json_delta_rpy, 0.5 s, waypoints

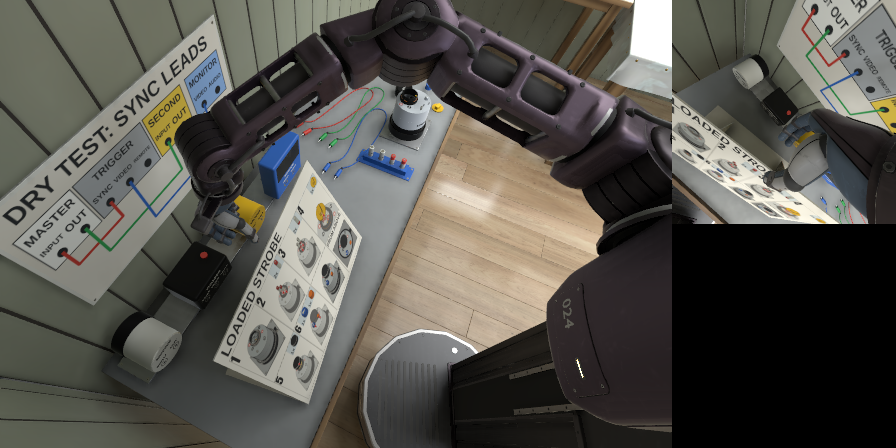R 566 -142 1110, -49 10 -87, 85 -18 -50, 44, tips 13 11 104, 20 67 105, 5 67 105, -8 34 56, -18 33 50. Base. Camera 410 116 1644, 1 -49 -87, -99 -10 5

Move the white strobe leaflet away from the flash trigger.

{"arm": {"position": {"x": -10.8, "y": -12.6, "z": -26.2}, "rotation": {"roll": 0.0, "pitch": 0.0, "yaw": -0.2}, "grip": 0.22, "thumb": {"thumb_x": 0.5, "thumb_y": 15.9, "thumb_z": -2.5}, "index": {"index_x": 0.0, "index_y": -7.6, "index_z": -0.5}, "middle": {"middle_x": 0.0, "middle_y": -7.6, "middle_z": -1.5}, "ring": {"ring_x": 0.0, "ring_y": 0.0, "ring_z": -1.5}, "little": {"little_x": 0.5, "little_y": 0.0, "little_z": -0.6}}, "base": {"forward": 0.0, "left": -0.1, "turn_left": 0.0}}
